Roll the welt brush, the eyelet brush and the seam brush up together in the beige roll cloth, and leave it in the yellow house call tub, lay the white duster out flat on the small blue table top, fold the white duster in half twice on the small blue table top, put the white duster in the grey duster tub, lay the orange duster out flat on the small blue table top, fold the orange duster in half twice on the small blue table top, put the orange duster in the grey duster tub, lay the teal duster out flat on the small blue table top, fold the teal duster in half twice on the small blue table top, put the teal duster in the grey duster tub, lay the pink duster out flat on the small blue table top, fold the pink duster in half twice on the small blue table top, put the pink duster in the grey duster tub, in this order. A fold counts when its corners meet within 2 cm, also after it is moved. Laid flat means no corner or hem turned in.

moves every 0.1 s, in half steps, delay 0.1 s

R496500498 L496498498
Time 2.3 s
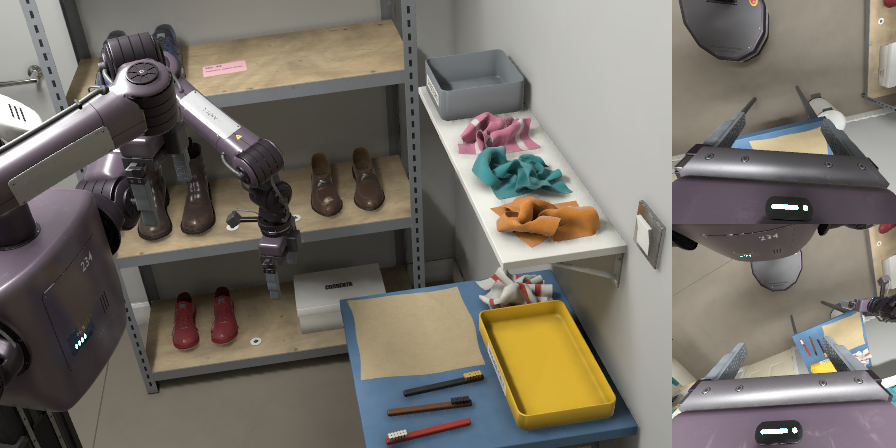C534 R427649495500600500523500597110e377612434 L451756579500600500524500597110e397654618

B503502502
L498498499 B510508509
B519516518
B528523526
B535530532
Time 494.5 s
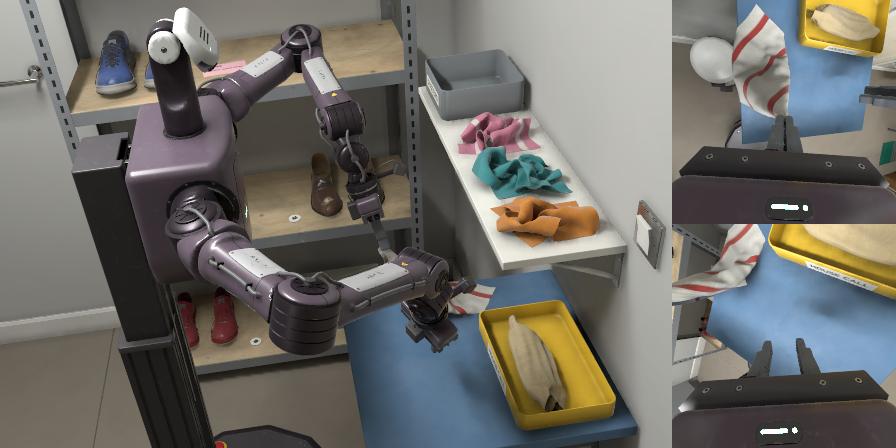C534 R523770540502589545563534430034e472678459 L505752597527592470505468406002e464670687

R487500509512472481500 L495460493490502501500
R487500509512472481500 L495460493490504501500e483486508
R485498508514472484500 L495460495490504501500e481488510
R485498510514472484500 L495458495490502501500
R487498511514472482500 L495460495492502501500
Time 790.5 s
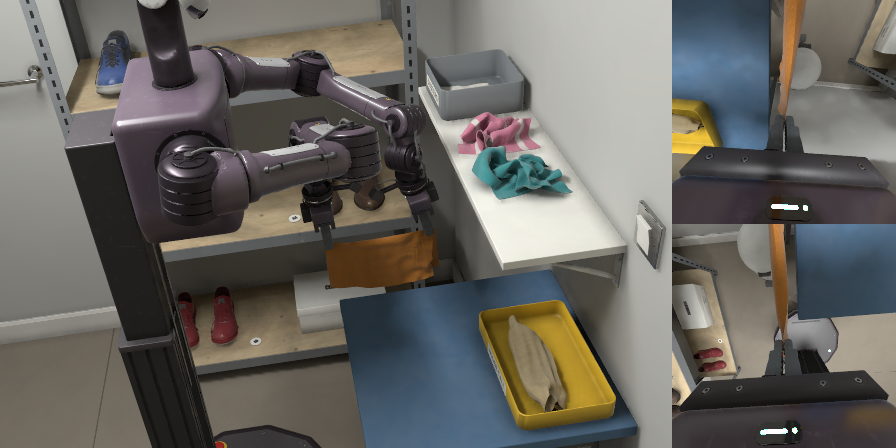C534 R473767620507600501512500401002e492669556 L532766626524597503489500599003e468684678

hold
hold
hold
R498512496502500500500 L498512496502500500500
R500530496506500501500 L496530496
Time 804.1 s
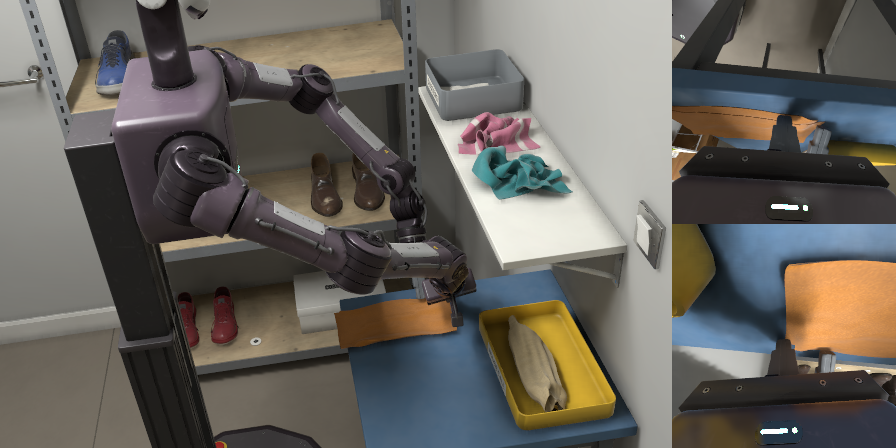C534 R540797602508581558402517489000e492698515 L524796603507577436599500512000e468691673

R497502508
R495500507
R495498507
R495498509
R495498509 L496504498
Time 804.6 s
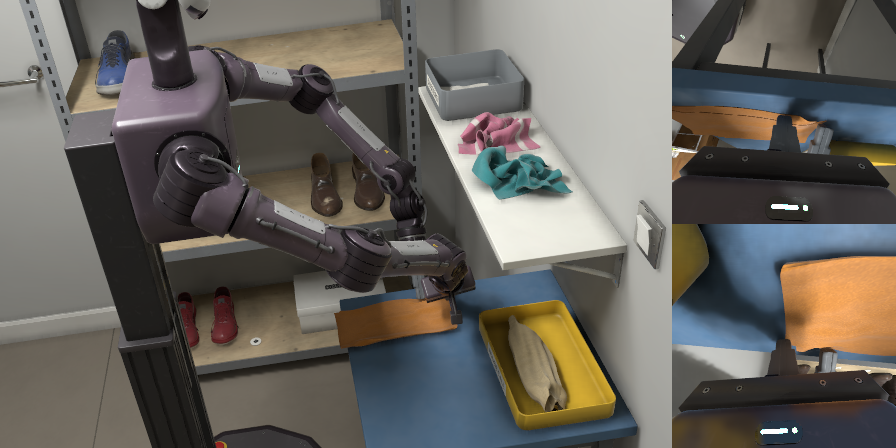C534 R540797604507581558402517489000e492698517 L524796603507577436599500511000e468691673

R497498506
R498500504 L496502498
R498500504
R498500502
hold
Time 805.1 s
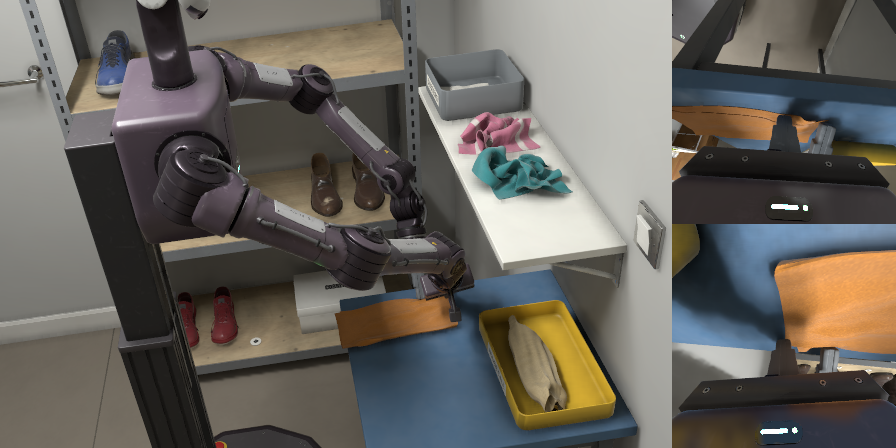C534 R540797606508581558402517489000e492698518 L524796603507577436599500512000e468691673

hold
R497490494
R495480487502498498500
R494474483
R489474477500500500500
R473476469498500502500
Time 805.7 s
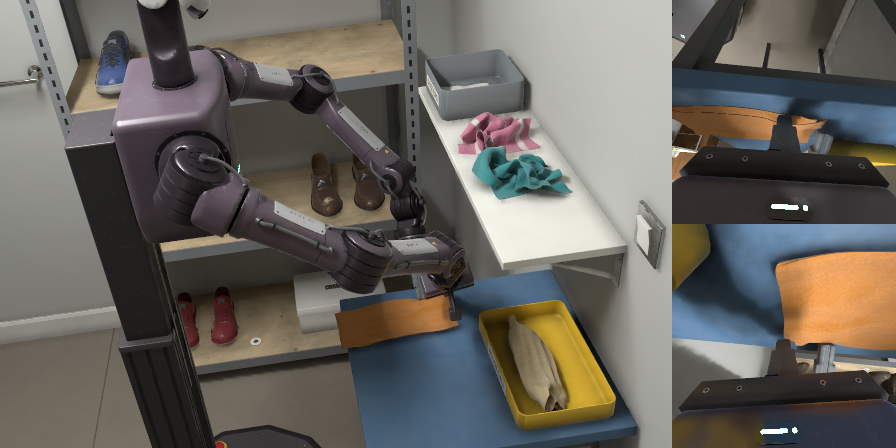C534 R539793603508580559402518488000e492696511 L524796603507577436599500511000e468691673

R460482461496500504500
R445484455493500505500
R433486454493502507500
R427490457491502507500
R426494463491500507500e491490461
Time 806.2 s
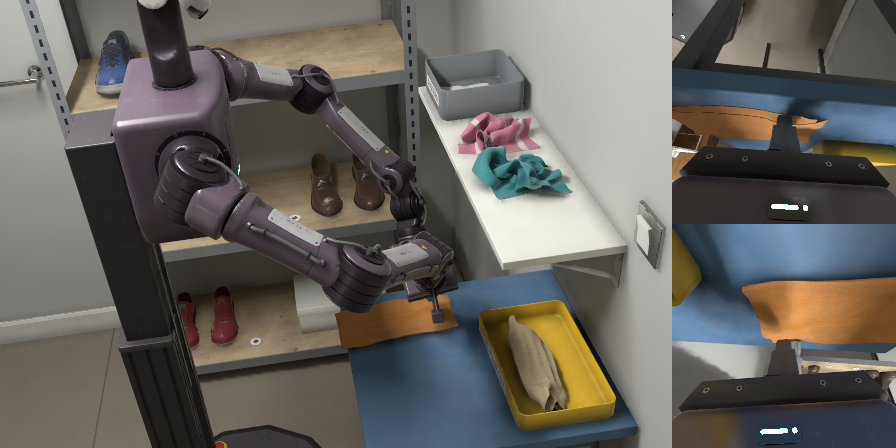C534 R525788592505584554402513488000e489694495 L524796603507577436599500511000e468691673

R426500477491500507500e495494477
R426504493493500507500
R423510507493500507500
R416516516491500507500
R417516524491500507500
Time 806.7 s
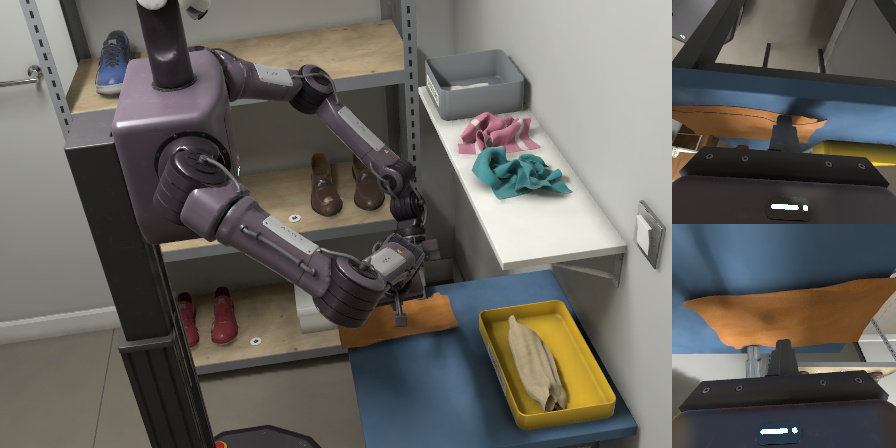C534 R504790589499588547401506488000e487696492 L524796603507577436599500511000e468691673

R424516527491500507500
R443514521
R462508516498500504500e504508521
R481502506498500502500 L498504498
R496500502
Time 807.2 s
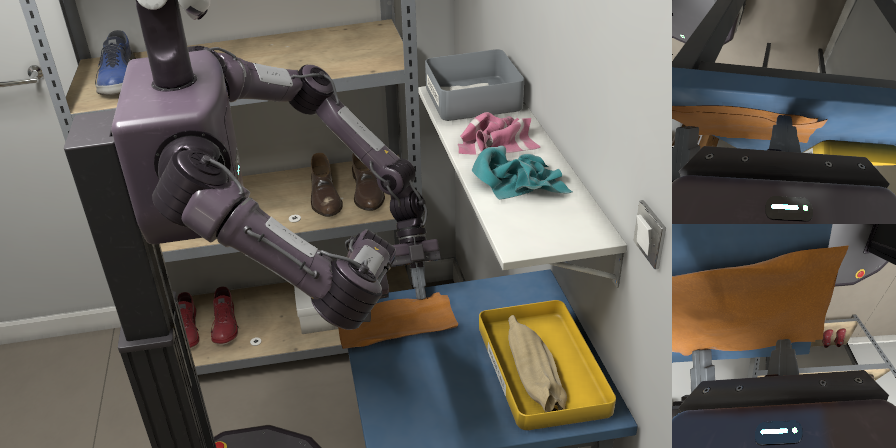C534 R489793595495590542401500488000e487699497 L524796603507577436599500511000e468692673

hold
hold
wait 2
L496502500
R500500498
L498504498
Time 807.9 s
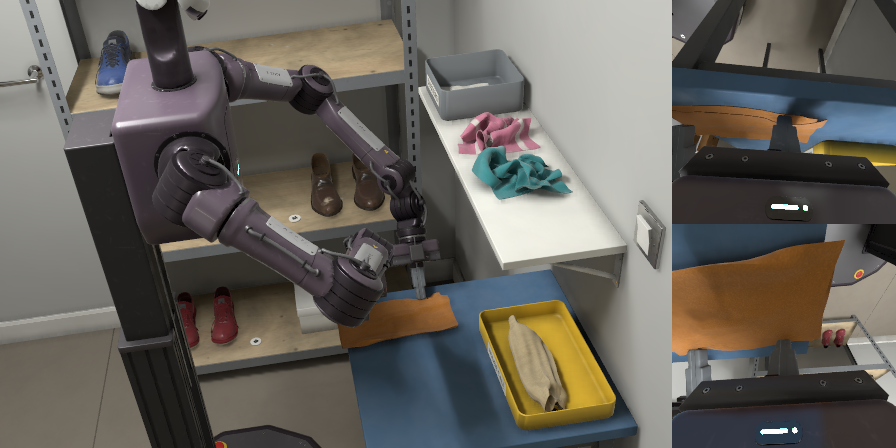C534 R489793595495591542401500488000e487699497 L524796603507576436599500511000e468692673

hold
L496504500
hold
R500504502
R497510506
R497512510
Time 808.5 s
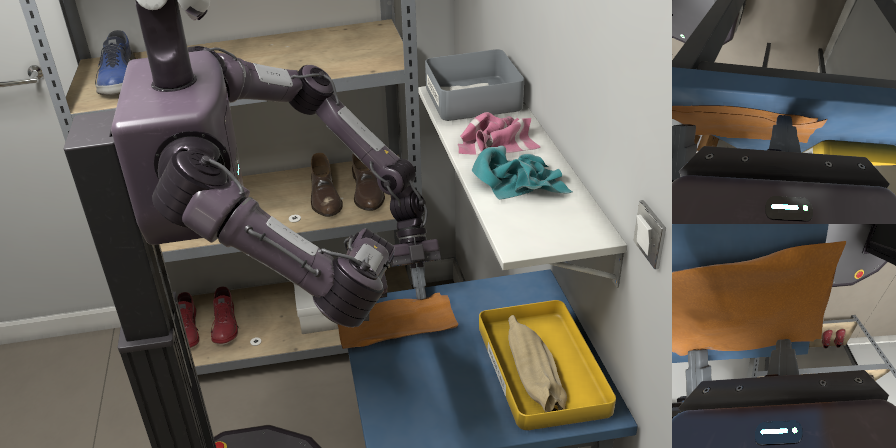C534 R489794596495591542401500488000e487700498 L525796603507576436599500511000e468692673

R497512510 L496502500
R497510508
hold
L496504500
hold
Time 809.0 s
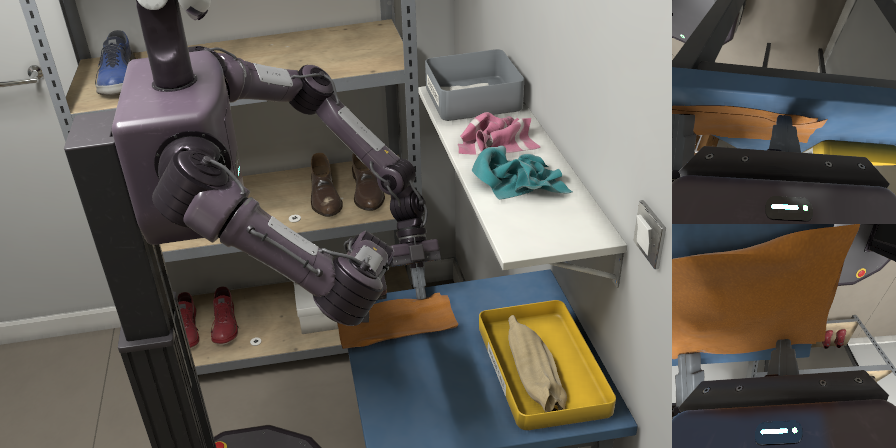C534 R488797598495591542401500488000e487701500 L525796603507576436599500511000e468692673

hold
R500500498
R500500498500502502500
hold
R498500500
R498502500
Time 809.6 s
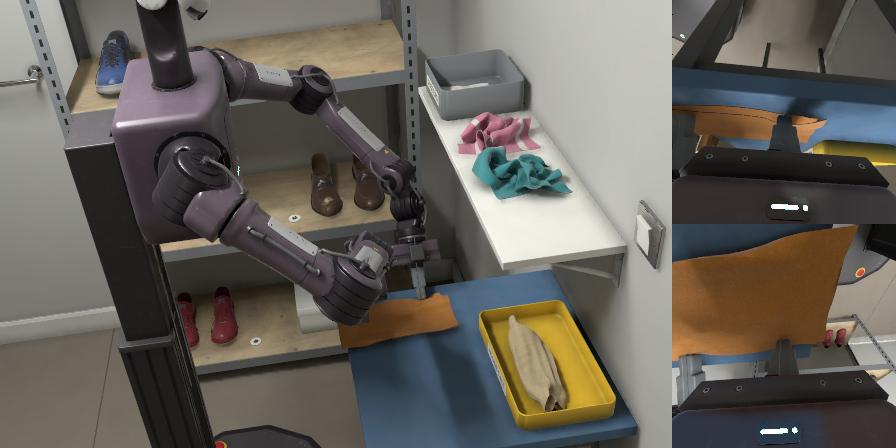C534 R489797598495591542401499489000e487702500 L525796603507576436599500511000e468692673

R498502500
hold
R498502500
R496502500
R494500499
R490502499
R488502499
